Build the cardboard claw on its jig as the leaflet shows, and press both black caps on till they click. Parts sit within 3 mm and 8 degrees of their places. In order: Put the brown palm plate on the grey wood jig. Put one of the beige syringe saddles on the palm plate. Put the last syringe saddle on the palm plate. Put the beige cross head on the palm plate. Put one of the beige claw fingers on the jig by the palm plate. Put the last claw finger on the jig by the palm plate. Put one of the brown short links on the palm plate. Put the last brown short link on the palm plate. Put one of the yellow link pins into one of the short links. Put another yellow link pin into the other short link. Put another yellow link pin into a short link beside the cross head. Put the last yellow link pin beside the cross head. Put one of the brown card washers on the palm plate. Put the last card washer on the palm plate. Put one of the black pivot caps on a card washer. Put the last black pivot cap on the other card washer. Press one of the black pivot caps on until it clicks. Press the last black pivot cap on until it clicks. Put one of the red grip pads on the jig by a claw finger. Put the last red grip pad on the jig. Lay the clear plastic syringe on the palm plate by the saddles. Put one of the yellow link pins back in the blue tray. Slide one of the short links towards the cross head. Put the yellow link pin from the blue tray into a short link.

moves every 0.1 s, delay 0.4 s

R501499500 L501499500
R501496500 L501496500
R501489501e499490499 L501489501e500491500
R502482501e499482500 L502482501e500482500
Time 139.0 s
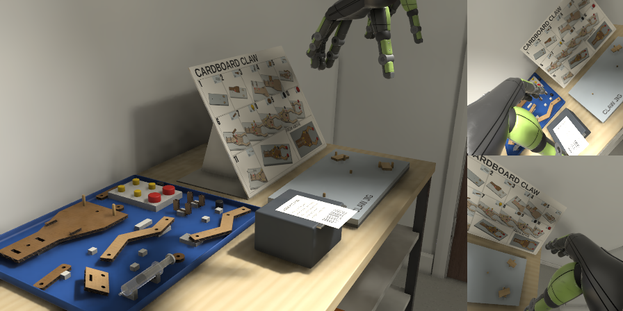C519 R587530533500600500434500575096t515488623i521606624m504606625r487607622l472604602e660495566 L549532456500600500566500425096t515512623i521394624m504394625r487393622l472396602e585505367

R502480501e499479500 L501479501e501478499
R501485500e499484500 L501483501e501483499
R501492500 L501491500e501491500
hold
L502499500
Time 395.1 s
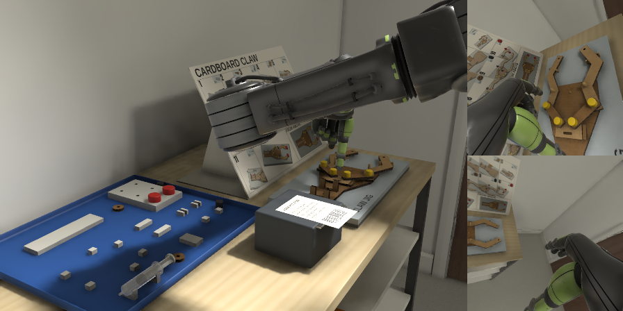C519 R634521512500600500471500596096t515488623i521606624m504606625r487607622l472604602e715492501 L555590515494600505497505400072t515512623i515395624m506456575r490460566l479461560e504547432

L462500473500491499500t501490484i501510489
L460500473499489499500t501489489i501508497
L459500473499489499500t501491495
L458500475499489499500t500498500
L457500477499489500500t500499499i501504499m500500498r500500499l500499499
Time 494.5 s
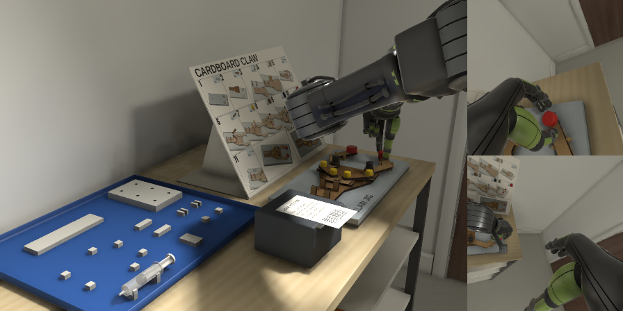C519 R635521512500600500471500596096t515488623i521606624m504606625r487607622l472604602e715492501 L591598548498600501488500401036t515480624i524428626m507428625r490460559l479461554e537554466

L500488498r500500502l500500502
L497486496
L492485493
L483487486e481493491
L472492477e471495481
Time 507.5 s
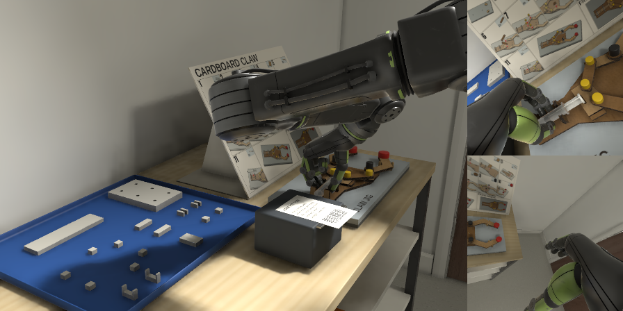C519 R634521512500600500471500596096t515488623i521606624m504606625r487607622l472604602e715492501 L546599495502600505585501447012t515467624i523440625m506440625r490458556l478458551e505545436

hold
hold
hold
Lt502492498i499505499m500504499r500499500
Lt501497500i500502500m500501500r500499500
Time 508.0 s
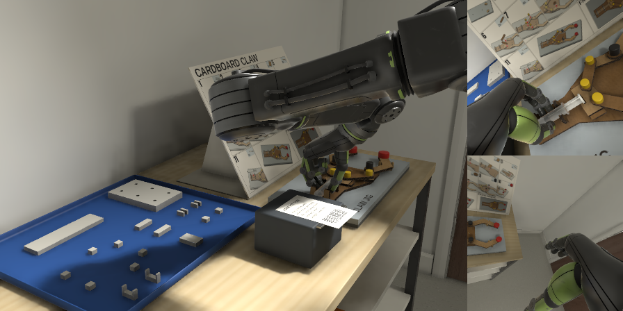C519 R634521512500600500471500596096t515488623i521606624m504606625r487607622l472604602e715492501 L546599495502600505585501447012t515467624i523440625m506440625r490458556l478458551e505545435

Lt500501500i500499500m500499500r500501500
Lt499503500i500497500m500497500r500501500
Lt500505500i500495500m500495500
L500499499t500506500i500494500m500494500r500501504l500502504
Lt500504500i500496500l500501503
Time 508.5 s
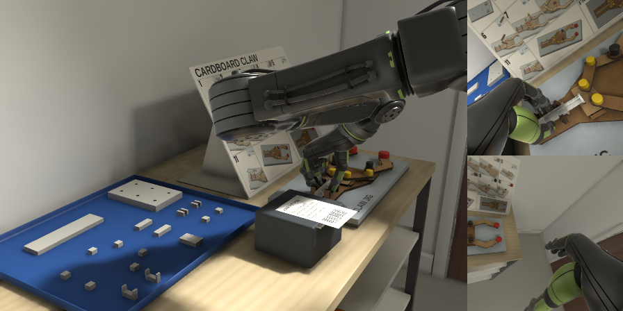C519 R634521512500600500471500596096t515488623i521606624m504606625r487607622l472604602e715492501 L546599495502600505585501447013t516468625i523439626m506439625r490457556l478458551e505545435

Lr500501507l501502505
Ll501500503
Lr500500504l500500503
Lr500500502l500500502
Lr500500502
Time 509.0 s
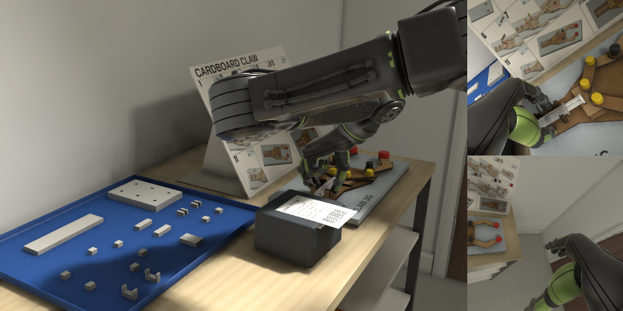C519 R634521512500600500471500596096t515488623i521606624m504606625r487607622l472604602e715492501 L546599495502600505585501447026t515474625i523433626m506433625r490459560l478460554e505545435

L501498499l500500501
L501496499l500500501
L500493499
L500488499
L500482499
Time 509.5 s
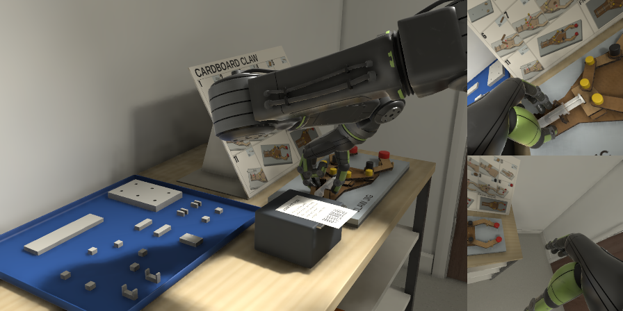C519 R634521512500600500471500596096t515488623i521606624m504606625r487607622l472604602e715492501 L546599495502600505585501447027t515474625i523433626m506432625r490460565l478460558e505545435

L500474499l501501501
L500467498e497484505
L502465495
L503466492
L504472490e497484503
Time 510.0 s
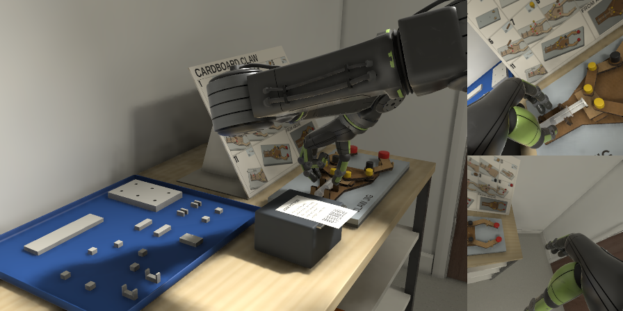C519 R634521512500600500471500596096t515488623i521606624m504606625r487607622l472604602e715492501 L546593495502600505585501447027t515474625i523433626m506432625r490460566l478460559e504543436

L504480489e497481503
L502489493
hold
L500499499
hold
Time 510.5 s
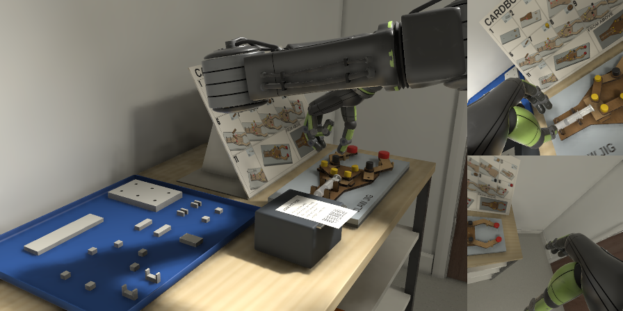C519 R634521512500600500471500596096t515488623i521606624m504606625r487607622l472604602e715492501 L548576491502600506585501447027t515474625i523433626m506432625r490460566l479461560e502535437

hold
hold
hold
hold
hold
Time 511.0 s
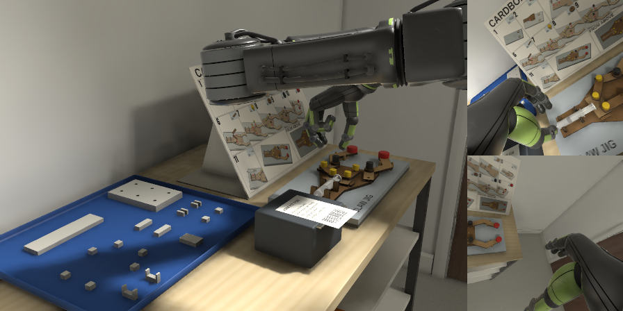C519 R634521512500600500471500596096t515488623i521606624m504606625r487607622l472604602e715492501 L548574490502600505585501447027t515474625i523433626m506432625r490460566l479461560e502532438

hold
hold
hold
hold
hold
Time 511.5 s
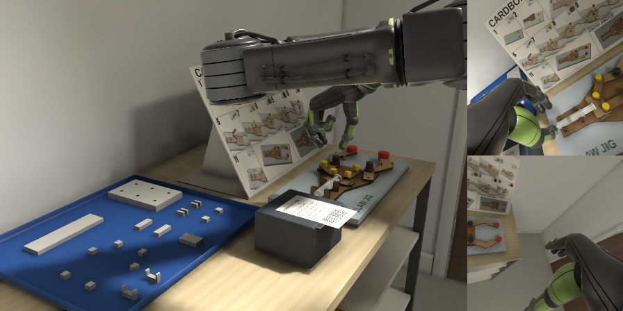C519 R634521512500600500471500596096t515488623i521606624m504606625r487607622l472604602e715492501 L548574490502600505585501447027t515474625i523433626m506432625r490460566l479461560e502532438

hold
hold
hold
hold
hold
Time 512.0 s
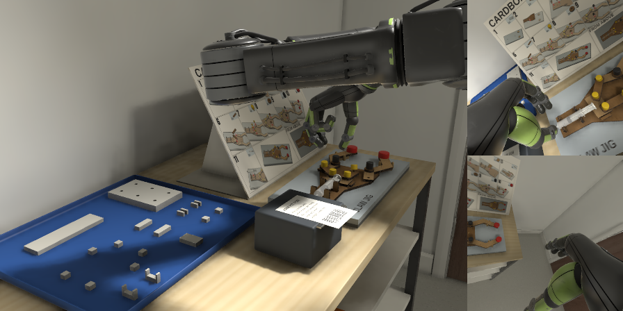C519 R634521512500600500471500596096t515488623i521606624m504606625r487607622l472604602e715492501 L548574490502600505585501447027t515474625i523433626m506432625r490460566l479461560e502532438

hold
hold
hold
hold
hold
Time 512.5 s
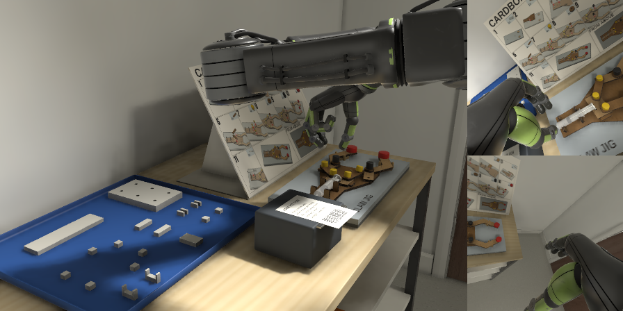C519 R634521512500600500471500596096t515488623i521606624m504606625r487607622l472604602e715492501 L548574490502600505585501447027t515474625i523433626m506432625r490460566l479461560e502532438

hold
hold
hold
hold
hold
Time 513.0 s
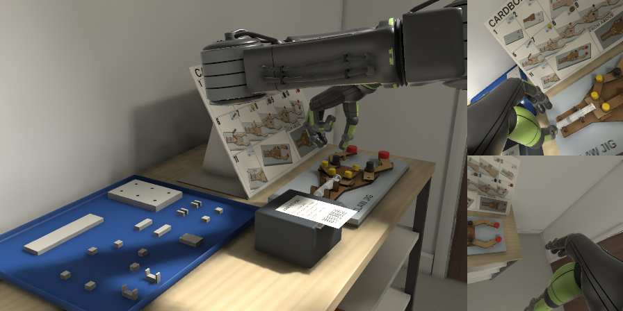C519 R634521512500600500471500596096t515488623i521606624m504606625r487607622l472604602e715492501 L548574490502600505585501447027t515474625i523433626m506432625r490460566l479461560e502532438

hold
hold
hold
hold
hold
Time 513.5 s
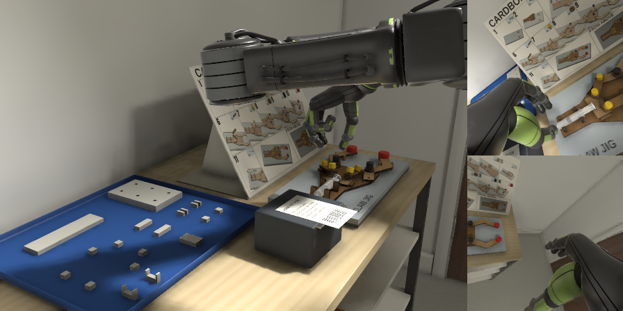C519 R634521512500600500471500596096t515488623i521606624m504606625r487607622l472604602e715492501 L548574490502600505585501447027t515474625i523433626m506432625r490460566l479461560e502532438

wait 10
Lt500505501i500493501m499505497
Lt500517502i498480502m499517484
Lt500529500i495470500m499523467
Lt500531497i495471497m500517457
Lt500522497i494482496m501507471
Lm501500484
Lm501500494
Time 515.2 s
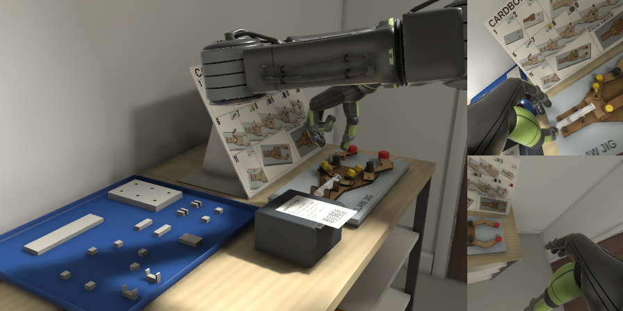C519 R634521512500600500471500596096t515488623i521606624m504606625r487607622l472604602e715492501 L548574490502600505585501447033t515480626i523424627m506440620r490460566l479461560e502532438

hold
hold
hold
L502503509500501500500t500486501i499515501e502496506
L504507518500503500500t500483502i499517502e504494511
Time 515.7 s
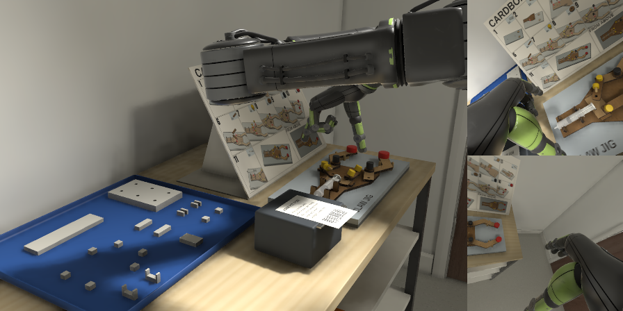C519 R634521512500600500471500596096t515488623i521606624m504606625r487607622l472604602e715492501 L548574490502600505585501447071t515512623i516395624m506456576r490460566l479461560e502532438

L504507518500509500500t500486501i500515501e501493505
L503505514500515500500t500489500i500512500
L501503510500517501500t500489500i500511500
L501502507500518501500t500488500i500511500
L501502506500518500500t500489500i500512500
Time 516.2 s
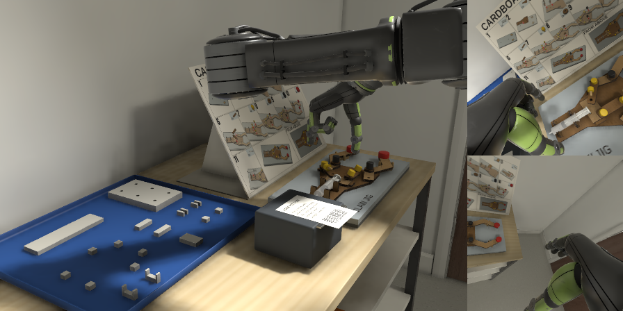C519 R634521512500600500471500596096t515488623i521606624m504606625r487607622l472604602e715492501 L549576495502600505582501443050t515498625i515410625m507457575r490460566l479461560e503531440

L501501505500518500500t500491500i500512500
L501501505500518500500t500491500i500506500
L502501505500518500500t500500499i500503499
L501501504501517500500t501495499i501508499m500500498r500500499l500500499
L501501503501517500500t500499500i500502500m500499500r500501500l500499500
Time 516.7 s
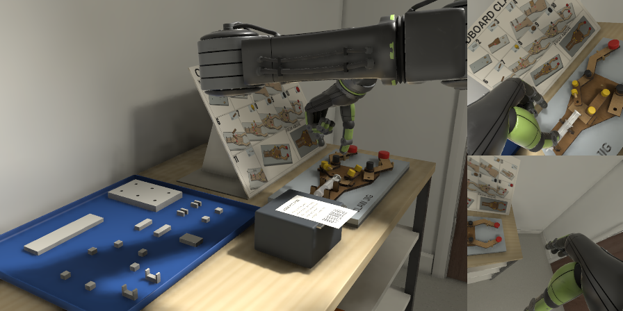C519 R634521512500600500471500596096t515488623i521606624m504606625r487607622l472604602e715492501 L549579501502600503559501419025t515482625i515428626m507457575r490460566l479461560e500529436

L501501503500518500500t500494499i500504499m500500499r500500499l500500499
L501500504500518501500t500497500i500497500m500500501r500500501l500500501
L501500504501517501500i500502500r500499500l501500500
L501501504500517500500t501495499i501505499m500500498r500500498l500500498
L501501504500518500500t500501500i500498500m499500500r499500500l501500500
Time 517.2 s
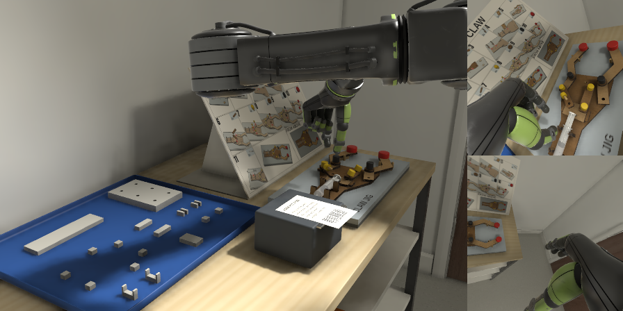C519 R634521512500600500471500596096t515488623i521606624m504606625r487607622l472604602e715492501 L550580503503600501528500404014t515475624i515436625m507456574r490460566l479461559e498528429

L502501504500518500500t499501501r500500501l500500501
L502501503500517501500t499502501i499495501
L501501504500517501500
L501501504500518500500
L501501504501518500500
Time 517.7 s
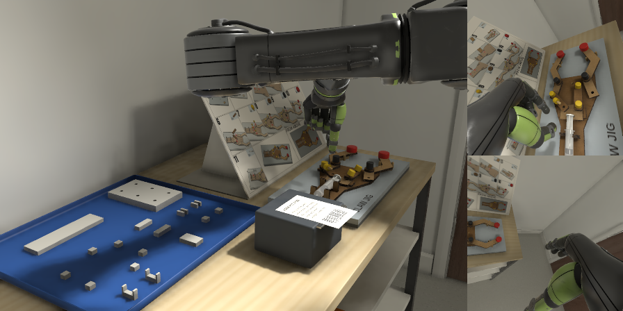C519 R634521512500600500471500596096t515488623i521606624m504606625r487607622l472604602e715492501 L550581506502600500494500400010t516471624i516437625m506457573r490460565l479461559e497527425

L501501504501517501500
L501501504500517501500
L501501504500518500500
L501501504501518500500
L501501505501518501500
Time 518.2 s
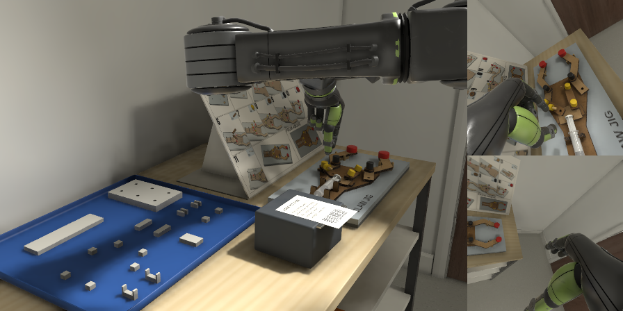C519 R634521512500600500471500596096t515488623i521606624m504606625r487607622l472604602e715492501 L551582509500600499461499408013t515473624i515434625m506457574r490460566l479461560e496526426

L501502506501518501500
L502503506500517501500
L502503507500517501500
L502504510501518500500e508504519
L502507513501517500500
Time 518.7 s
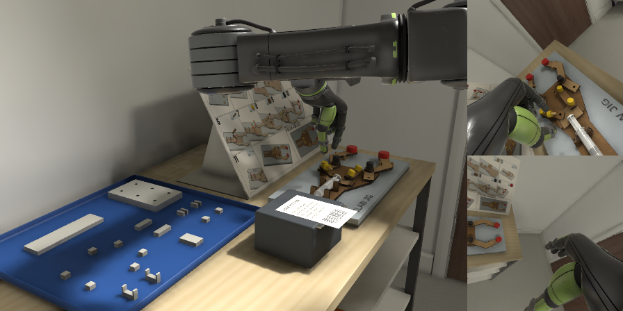C519 R634521512500600500471500596096t515488623i521606624m504606625r487607622l472604602e715492501 L551583512499600499432499426013t515473624i515434625m506457574r490460566l479461560e498527430

L503511515500510500500
L503515514500504500500
L502510508
hold
hold
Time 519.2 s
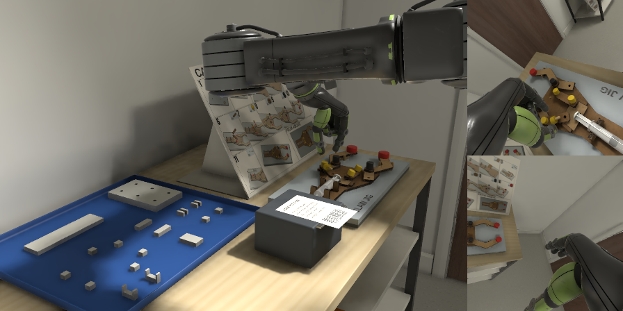C519 R634521512500600500471500596096t515488623i521606624m504606625r487607622l472604602e715492501 L552587518499600500413499451013t515473624i515434625m506457574r490460566l479461560e502530439

hold
L499505499
L499512499500501501500
L500512499
L500509499
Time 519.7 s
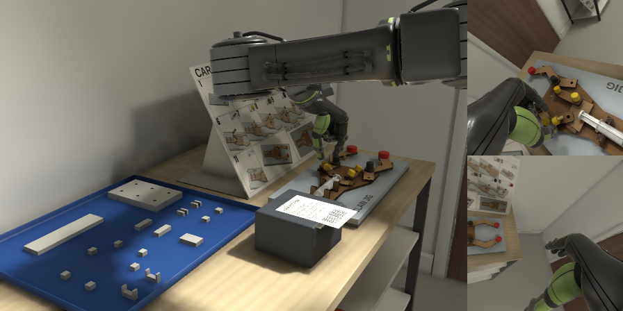C519 R634521512500600500471500596096t515488623i521606624m504606625r487607622l472604602e715492501 L553590521499600500412499453013t515473624i515434625m506457574r490460566l479461560e504532443

L500505499
L501503499
hold
hold
L500499499
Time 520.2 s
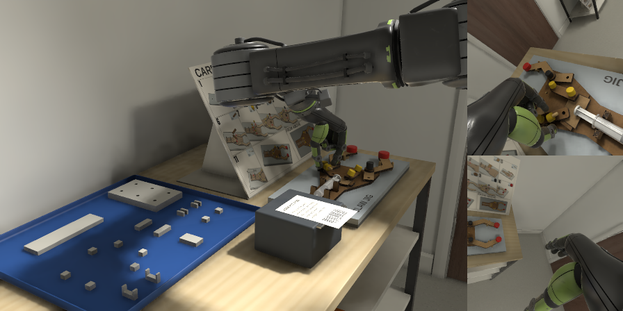C519 R634521512500600500471500596096t515488623i521606624m504606625r487607622l472604602e715492501 L552596521498600500411499454013t515473624i515434625m506457574r490460566l479461560e505535443

hold
Lt500494500i500504500
hold
Lt500494500i500505500
Lt500495500i500505500
Lt500496500i500505500
Lt500499500i500502500
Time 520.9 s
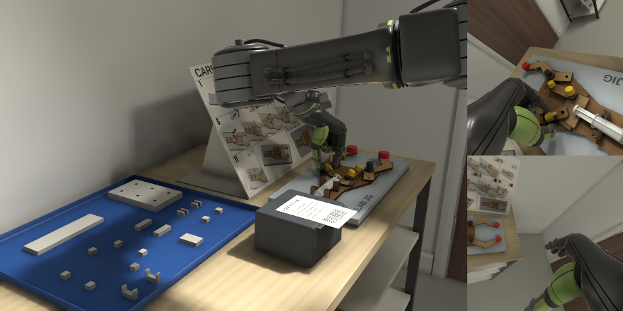C519 R634521512500600500471500596096t515488623i521606624m504606625r487607622l472604602e715492501 L552597521498600500411499454009t515470625i515435625m506457574r490460566l479461560e505535443

Lt501496498i501505498r500500499l500500499
Lt501491497i501509497m500500497r500500497l500500497
Lt501489497l501500497
L501497499t501489497i502509497m500500497r500500497
L501495499m500500497r500500497l501499497
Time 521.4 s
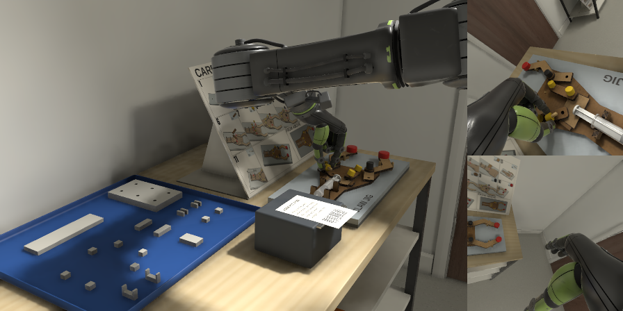C519 R634521512500600500471500596096t515488623i521606624m504606625r487607622l472604602e715492501 L552597521498600500411499454003t515466625i515439626m506457574r490460566l479461560e505535443

L500492499m500500497
L500490499i501509497m500500497r500500497l500500498
L501488500m500500497r500500497l500500498
L501487500
L501491499m500500497r500499497l500499498
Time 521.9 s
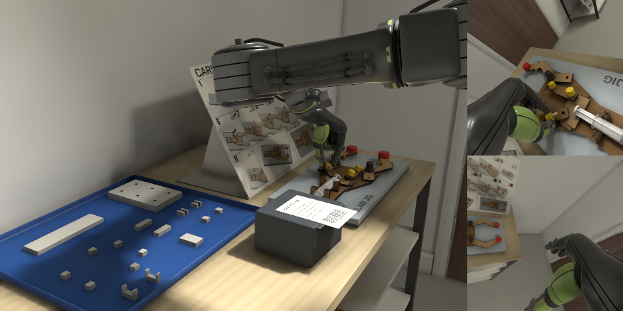C519 R634521512500600500471500596096t515488623i521606624m504606625r487607622l472604602e715492501 L552596521498600500411499454001t515465624i516441625m506456570r490460562l479460555e505535443

hold
L500499499m500500497r499499498l500499498
hold
L499499498
L493497492m500499499r500498499l500499500e495495492
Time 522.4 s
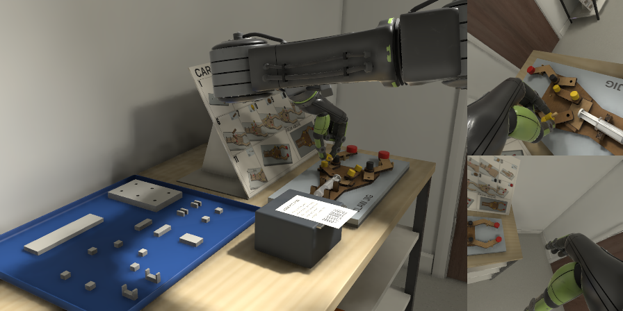C519 R634521512500600500471500596096t515488623i521606624m504606625r487607622l472604602e715492501 L552591521498600500411499454001t515465624i516441625m506456566r491459558l479460552e505533443

L485496484500498500500
L478496478501493500500
L474498473501489500500
L473498473500485500500
L474499474500483500500
L475499475500483500500
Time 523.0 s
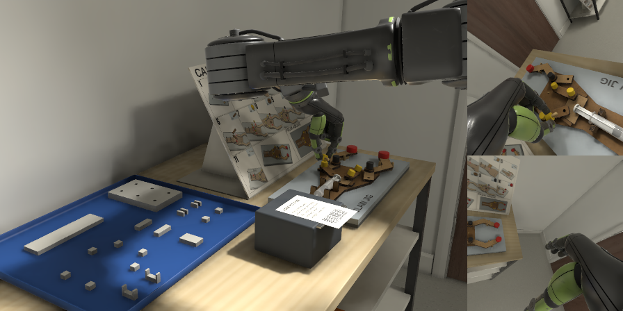C519 R635521512500600500471500596096t515488623i521606624m504606625r487607622l472604602e715492501 L549590518498600500412499453002t515465624i516441625m506455563r490457556l478458551e502531439

L475499475500483500500
L475499475500482501500
L476499474500482501500
L476499474500483500500
L475499475501483501500
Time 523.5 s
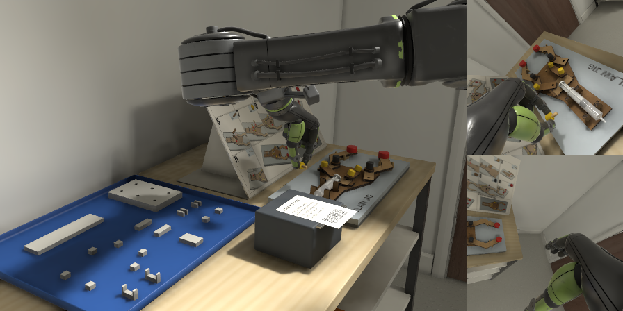C519 R634521512500600500471500596096t515488623i521606624m504606625r487607622l472604602e715492501 L534590504498600501429499430002t515465624i516441625m506455563r490457556l478458551e495528418

L475499476501483501500
L476499475500483501500
L476498475500482501500
L476499475500482501500
L476499475500483501500
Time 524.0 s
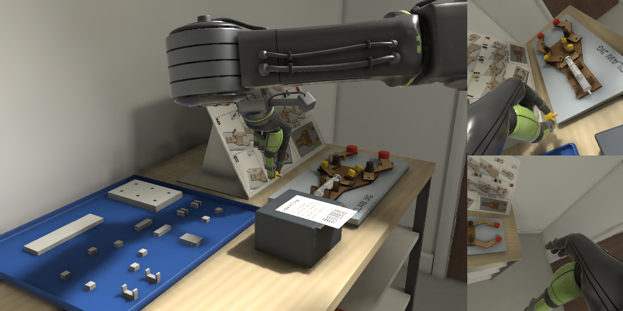C519 R634521512500600500471500596096t515488623i521606624m504606625r487607622l472604602e715492501 L519590490497600501457500410002t515465624i516441625m506455563r490457556l478458551e494523397

L475499475500483501500
L476499476500482500500e508493477
L476499476500482501500e509494477
L475498476500483501500e509495480
L475498475500483501500
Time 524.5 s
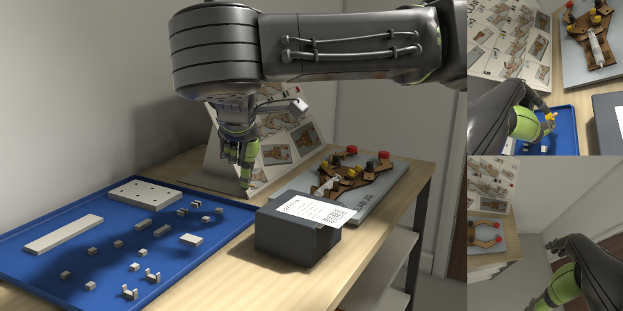C519 R634521512500600500471500596096t515488623i521606624m504606625r487607622l472604602e715492501 L505590476495600500490500401002t515465624i516441625m506455563r490457556l478458551e497517381

L475499475500482501500
L476499475499482501500
L476499476499483501500
L475500476500483501500
L474504476500483501500
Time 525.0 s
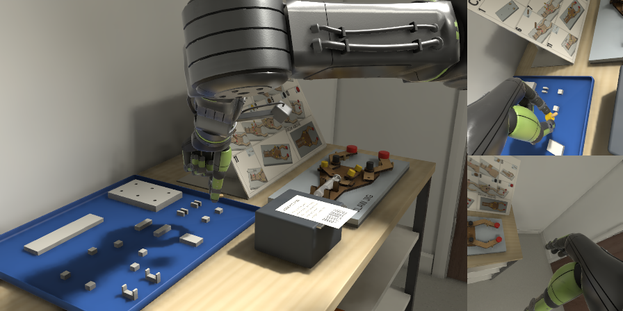C519 R634521511500600500471500596096t515488623i521606624m504606625r487607622l472604602e715492501 L490590463495600499524501403002t515465624i516441625m506455563r490457556l478458551e502513370

L476509477499484501500
L484517483499490500500
L492523491500495500500
L498521497
L501515499
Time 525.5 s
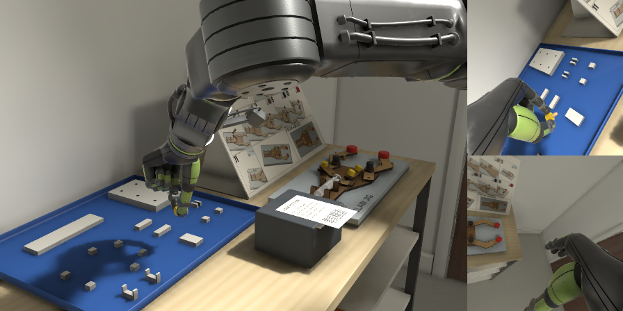C519 R634521511500600500471500596096t515488623i521606624m504606625r487607622l472604602e715492501 L475591449494600497555501416002t515465624i516441625m506455563r490457556l478458551e506511363

L502507500
L501501500
Le501504498
hold
hold
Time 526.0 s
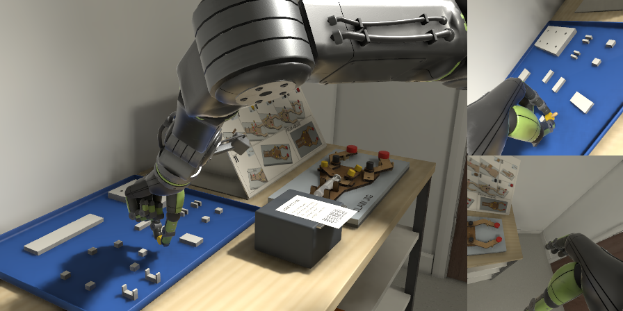C519 R634521511500600500471500596096t515488623i521606624m504606625r487607622l472604602e715492501 L470602444494600496563501423002t515465624i516441625m506455563r490457556l478458551e505513365

hold
hold
hold
L502499501
hold
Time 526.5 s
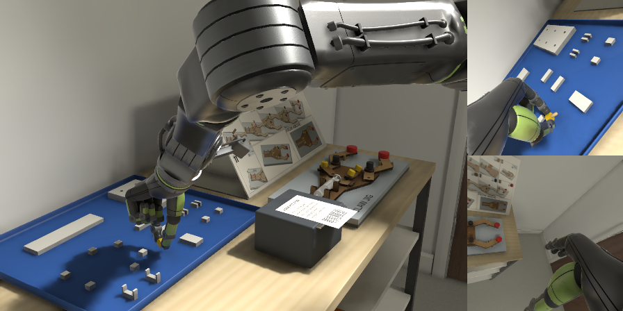C519 R634521511500600500471500596096t515488623i521606624m504606625r487607622l472604602e715492501 L470602444494600496563501423002t515465624i516441625m506455563r490457556l478458551e505514364

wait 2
L501502500
L502505500501500499500
L501505500
L501503500
L501502500
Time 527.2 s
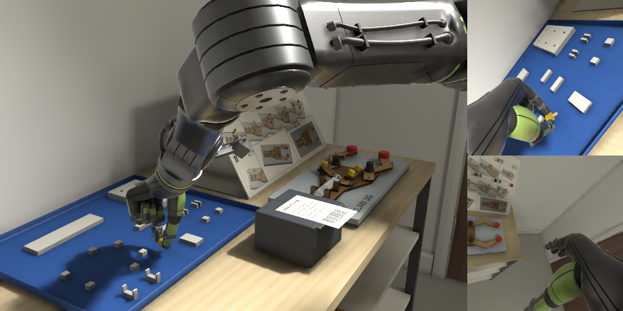C519 R634521511500600500471500596096t515488623i521606624m504606625r487607622l472604602e715492501 L470603445494600496563501423002t515465624i516441625m506455563r490457556l478458551e505514364

L501501500
hold
hold
Lt502492498i501506498
Lt500497499i500502499
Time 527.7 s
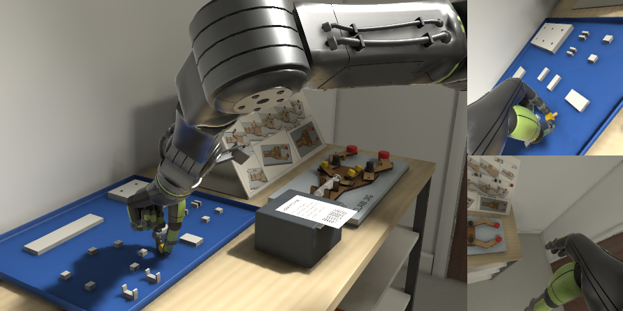C519 R634521511500600500471500596096t515488623i521606624m504606625r487607622l472604602e715492501 L471606445495600497563501423002t515465624i516441625m506455563r490457556l478458551e504515366

Lt500501500i500499500
Lt500504500i500497500
Lt500505500i500496500
Lt500507500i499494500m500501505r500502504l501502503
Lt500505500i499497500m500501504r500501504l500501503
Lm500501507r500502507l500501504
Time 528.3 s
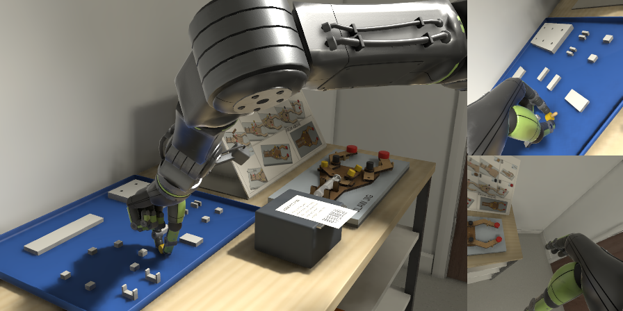C519 R634521511500600500471500596096t515488623i521606624m504606625r487607622l472604602e715492501 L471606445495600497563501423004t515466625i516439625m506455563r490457556l478458551e504515366

Ll500501502
L501497500m500499504r500500504l500500502
L501495500m500499503r500500502l501501504
L501490499m500500502r500500502l501501503
L501486499m500500502l501501503
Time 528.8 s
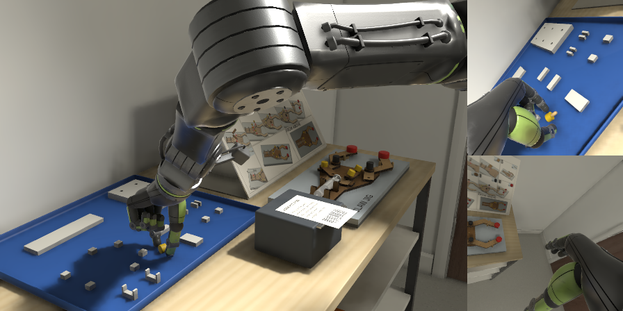C519 R634521511500600500471500596096t515488623i521606624m504606625r487607622l472604602e715492501 L471606445495600497563501423013t515473624i515433625m506457569r490459562l478459555e504515366

L501480500m500500502r500500501
L501475500l500500501
L501472500
L501474500
L501484500
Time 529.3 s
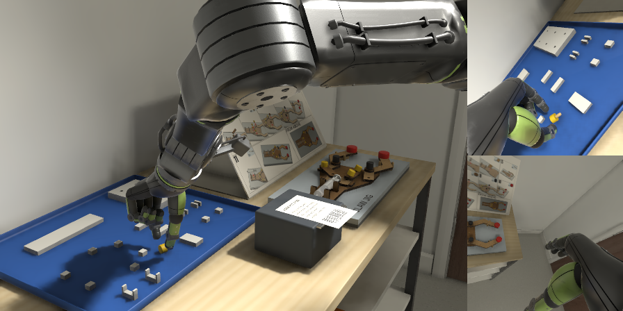C519 R634521511500600500471500596096t515488623i521606624m504606625r487607622l472604602e715492501 L471601445495600497563501423013t515473624i515434625m506456573r490459565l479461559e505514364

hold
L500498500
hold
L501499500
hold
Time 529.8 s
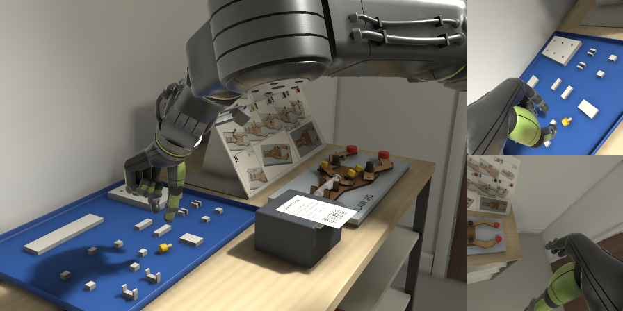C519 R634521511500600500471500596096t515488623i521606624m504606625r487607622l472604602e715492501 L471590445496600497563501422013t515473624i515434625m506456574r490459566l479461560e508510360

Lt499504501i499494501
Lt499516502i499481502
Lt500529501i500469500
Lt501533498i501471498
Lt501524496i501480496
hold
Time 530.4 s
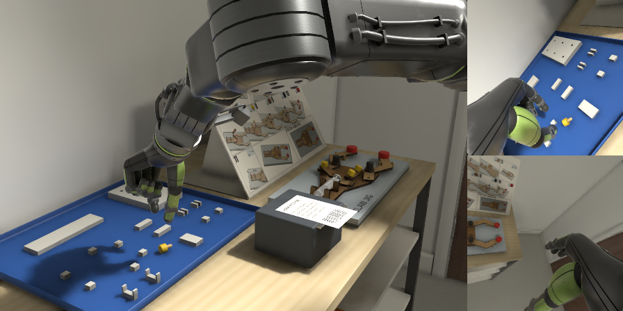C519 R634521511500600500471500596096t515488623i521606624m504606625r487607622l472604602e715492501 L471590445496600497563501422017t515475625i515430626m506456574r490459566l479461560e508510360

hold
hold
hold
hold
hold
